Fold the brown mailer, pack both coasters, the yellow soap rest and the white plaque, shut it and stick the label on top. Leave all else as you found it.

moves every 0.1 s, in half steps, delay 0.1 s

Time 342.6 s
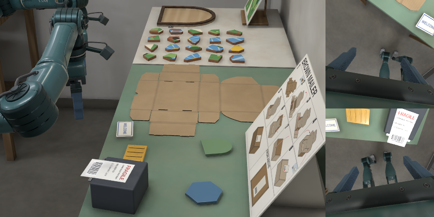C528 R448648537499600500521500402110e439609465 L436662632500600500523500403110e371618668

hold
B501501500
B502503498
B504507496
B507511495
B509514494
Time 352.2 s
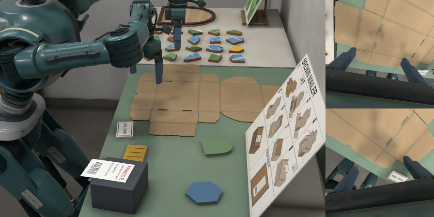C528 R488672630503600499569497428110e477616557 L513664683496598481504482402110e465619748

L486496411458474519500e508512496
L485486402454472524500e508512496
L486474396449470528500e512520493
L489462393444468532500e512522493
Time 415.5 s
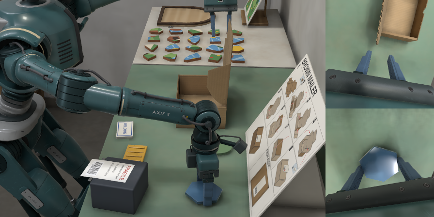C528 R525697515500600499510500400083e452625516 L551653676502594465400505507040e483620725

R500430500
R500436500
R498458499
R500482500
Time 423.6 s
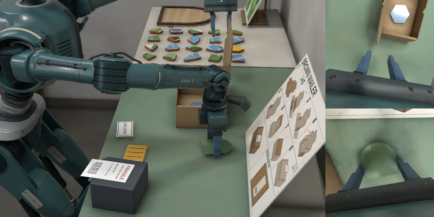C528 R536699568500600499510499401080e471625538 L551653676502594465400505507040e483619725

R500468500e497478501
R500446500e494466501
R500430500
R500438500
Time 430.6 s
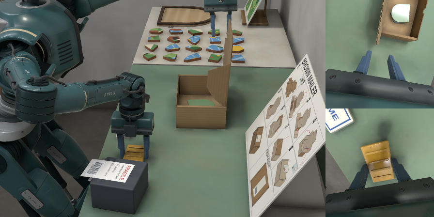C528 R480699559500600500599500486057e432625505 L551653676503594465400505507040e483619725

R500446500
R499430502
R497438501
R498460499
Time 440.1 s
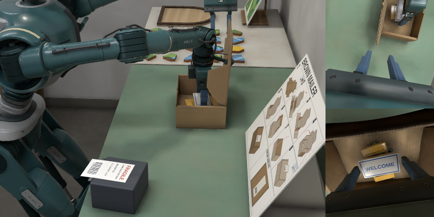C528 R532691626500600500503500400102e480621574 L551653676502594465400505507040e483619725

R498456499
R497422498499500497500e488452492
R493394493500500493460e484434484
R484382484502498487460e474424463
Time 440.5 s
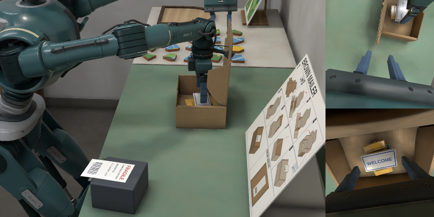C528 R532678625502600500503500400102e478612572 L551653676502594465400505507040e483619725

R475384473501496481460
R477390455501496474460
R485400437501496470461
R505424414501496470500e448458409
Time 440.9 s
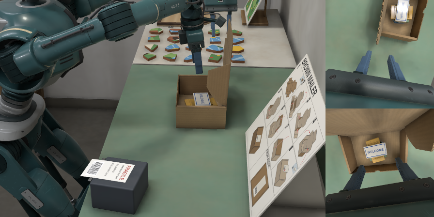C528 R527654618518598501506500400066e469597556 L551653676502594465400505507040e483619725

R523452402502496472500e452478414
R527474419501496481500
R518486445499498487500
R510494475
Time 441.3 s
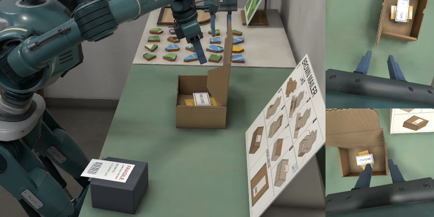C528 R531644600536593503509499400040e461594542 L551653676502594465400505507040e483619725

hold
R500502500500500500500
R500502500
R501502498 L499500497
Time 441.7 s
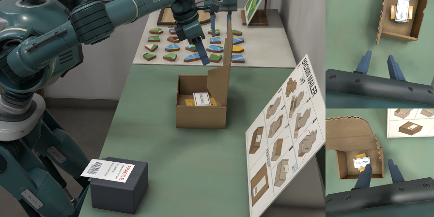C528 R532644598537593502509499400040e461594541 L551653676502594465400505507040e483619725

R507514500 L501504488
R513530502 L501510474
R525552503 L501518452499498502500
R533566501 L501522438501496503500
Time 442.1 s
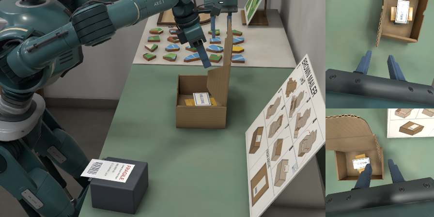C528 R533647598537593502509499400040e462596541 L551654673503594465400505507040e484619724

R529558500 L503518446
R518538502500498500460e510514507 L502512465500498500460
R506516502 L499504484
hold
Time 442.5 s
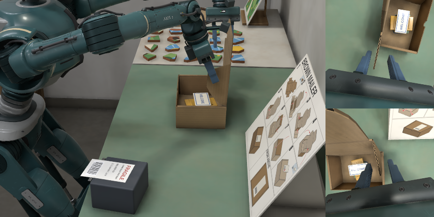C528 R539659598537593502510499400030e466602544 L551658662502594466400504504035e487621718

R500500500
L502500501
hold
R500500500
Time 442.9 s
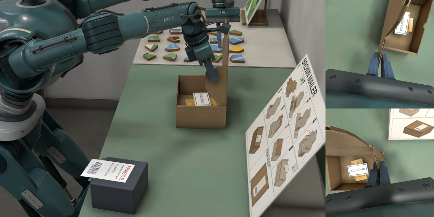C528 R539659598537593503510499400003e466602543 L551658662502594466400504504003e487621718

L501500498500500500500
L501500498500498500500
L498500499498492499500
R500500500500500500500 L494500498499482497500e489492524
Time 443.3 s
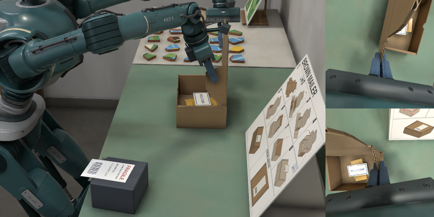C528 R539659598538593503510499400002e466602543 L551658662501594466400503504002e487621717

R497500501 L489500498498464496500
R497500501499500497500 L482502498496444495500
R494502501499500494500 L476502493496424492500
R493502503500500493500 L471504490494414491500e468478546
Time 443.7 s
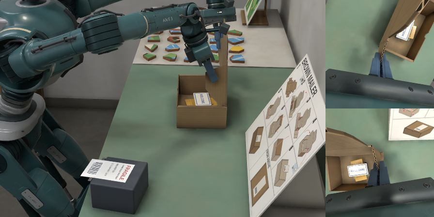C528 R539660598540592503509499400002e465601542 L548658661515593467405505470002e482619728

R492502502500500493500 L471506485491410492500
R490502500500500493500 L474506482490410490500
R490504500500500490500 L478508480488412489500
R489504502501504488500 L479510478485414487500
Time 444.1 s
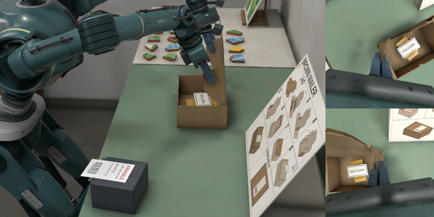C528 R537661598547588502509498400002e463601540 L542659658540589481445507417002e479614731

R488506504503512485500 L481512478484418484500e518504474
R484508509506528480500 L482514480483432479500
R482512512510536475500 L482516488485450473500
R478518507507522468500 L478522497491474467500
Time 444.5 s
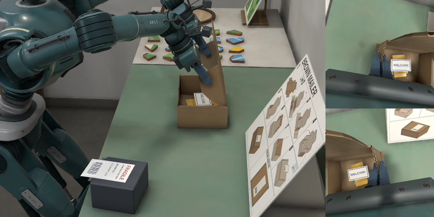C528 R535662599558582498497499400002e463599540 L538661654557582496493500400002e481614726

R476522503503506463500e499502497 L477526501497492462500
R476524500502500462500 L478530504498498460500
R478524500500500464500 L481530504498498460500
R483522500501500470500 L485528504499498466500
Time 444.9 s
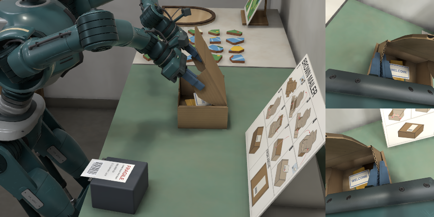C528 R529667600580560493488503401003e465601541 L533666653580560499502495400002e482619727

R487518501503500475500 L489524505499498473500
R491510503502500482500e511516505 L494518505500498483500
R495504504504498491500 L498512503500498490500
R498500503502498497500
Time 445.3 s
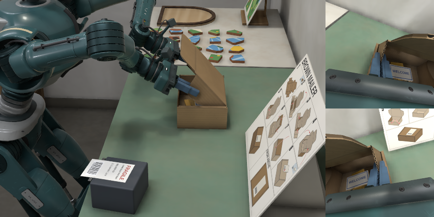C528 R527671600589544492488505401003e468606543 L530669653590545498501494400002e483624726

hold
hold
L500500500500500500500
hold
hold
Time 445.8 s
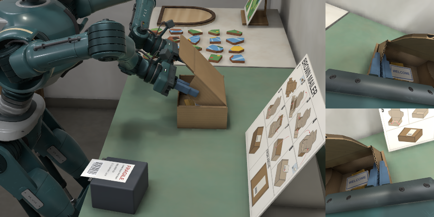C528 R527671600590544491488505401003e468606543 L530670653590544498501493400002e484624726

hold
hold
L502502501500500500518
hold
hold
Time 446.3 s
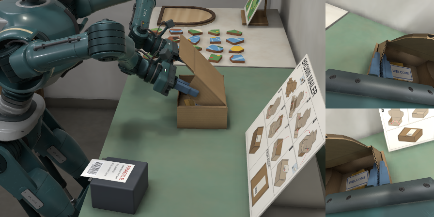C528 R527671600589544492488505401003e468606543 L530670653590544498501493400013e484624726

hold
R498500499
hold
L492496502
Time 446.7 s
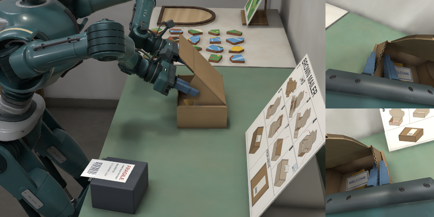C528 R527671601589544492489505401002e468606543 L530670653590544498501493400020e484624726

L473490504500498500500
L460484509493500507516
L456480521477506523500
L463480526461510536500e432490599
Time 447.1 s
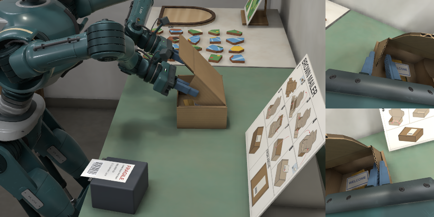C528 R527671600589544493489505401002e468606542 L523667655586551493500486401035e480623732

L479488517447516549500e416500602
L491494506441518554500e416510588
L498492503440518556500
L498486503438518555500
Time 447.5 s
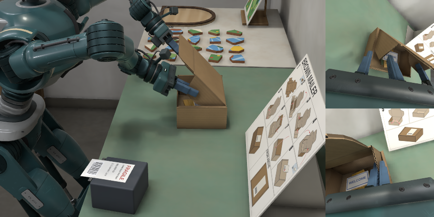C528 R527671600589544492489505401002e468606542 L520665658559569459503447415036e463624751

L499484504439518553500e455544537
L501482506441516551500e474562524
Re500500500 L500482507439516553500e486568510
L497478508439518553500e494560501
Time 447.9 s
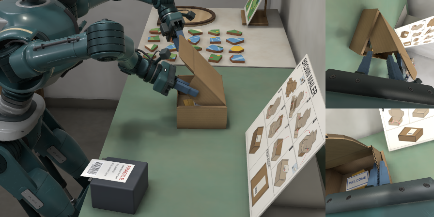C528 R527671600589544492489505401002e468606542 L520662659530562428518422440036e456632756

L497476508438520555500
L497472508437520556500
L500468507437518556500e520566475
L503464502438518555500e519586465
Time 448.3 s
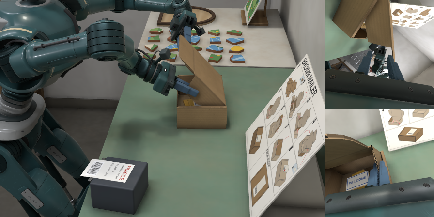C528 R527671600589544492489505401002e468606543 L520655661496522403551417479036e458648754

L504464476446516548500e527584453
L505464450458512537500e529572447
L499472441478508521500e524552454
L495484451493502507464e515534467
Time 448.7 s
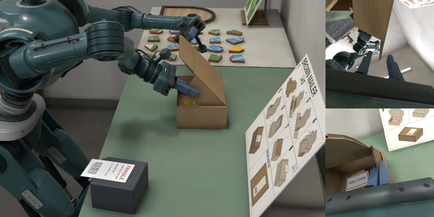C528 R527671600589544492489505401002e468606542 L521649655485490402571430497036e462661746

L496494471
hold
hold
hold
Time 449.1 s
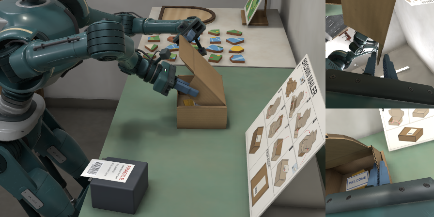C528 R527671600589544492489505401002e468606543 L520648650485488402572430498009e464665741

hold
L500498500
hold
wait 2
R500500500501498498528
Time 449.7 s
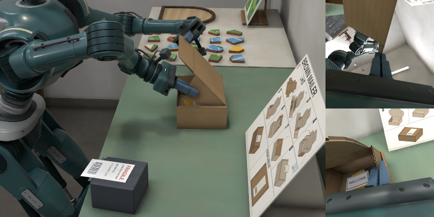C528 R527671600589545492489505401002e468606542 L520648650485489402572431497002e464665742

hold
R500500500
hold
hold
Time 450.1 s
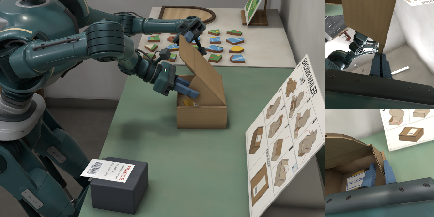C528 R527671600589544493490506401025e468606542 L520647650486489402572431498002e464665742

hold
R497498501
R483492500
R467484499502500501500
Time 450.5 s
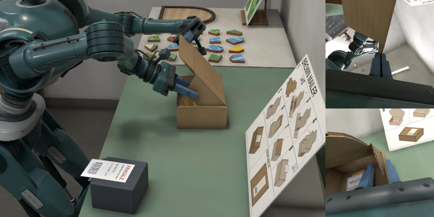C528 R525670600590544493490506401030e467605542 L520647650486489402572430498002e464665742

R455480488505496511500
R448482477510490524500e442472436
R463494462516484537500e418478410
R486506457519478547500e411496407 L497500501499502497500
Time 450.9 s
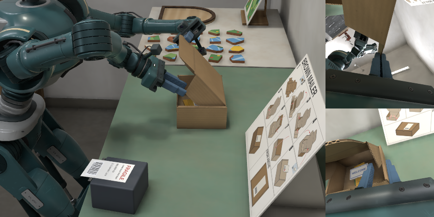C528 R516667596581559503495512401030e456601529 L520648650486489402572430498002e464665742

R507512461521476551500e429522423 L493506500500502490500e496512495
R520514470524478550500e458544445 L488514499500500476500e491528489
R532516478523478547500e489556466 L476530500498500443500e484554477
R537518484522478546500e516564487 L470546501495500415500e476564471
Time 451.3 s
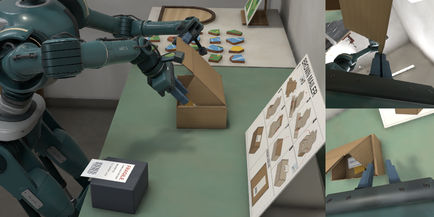C528 R518670589556579524503527404030e446606518 L518649650484491402561421498002e463668741

R532520495519480540500e529552503 L473552501495500412500
R524522504516484530500e533532515 L483546500497500423500
R519522508510488524500e532524520 L487542501497500430500
R516522509510490521500 L490542500497500430500
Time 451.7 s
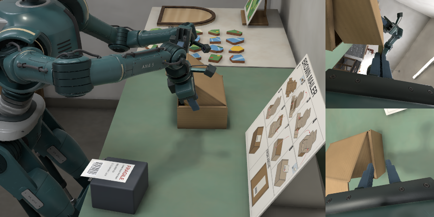C528 R525675588527587542506542410030e453618519 L512661650480500402499400500002e458679736

R511528515507494515500 L493550500497498420500
R506536523 L497554501496498407500
R501534523 L507540500496498407500
R500526510 L520518499497498416500
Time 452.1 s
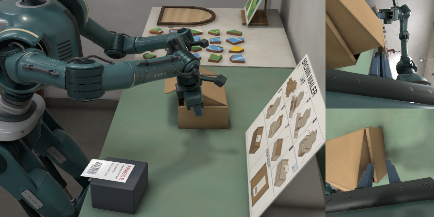C528 R527681592520587546505545411030e457621521 L511670650482508402447415503002e455684735

R499516502 L527498499498498426500e508500488
L530488499497498437500e514496490
R498506499500498500500 L523490499497498454500
L516494499496498473514
